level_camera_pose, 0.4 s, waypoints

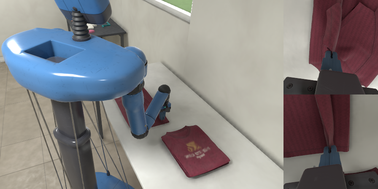R 156 1006 1195, 0 100 0, 91 0 42, 4. L -92 936 1640, 25 96 11, -87 27 -41, 3. Base. Camera 1050, 1 56 83, 100 -2 0
R539751549500600500591500542004 L477734660525596511413527459003 B500500500

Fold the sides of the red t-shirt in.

R538752548500600500590500543002 L472740657516599507410517459001
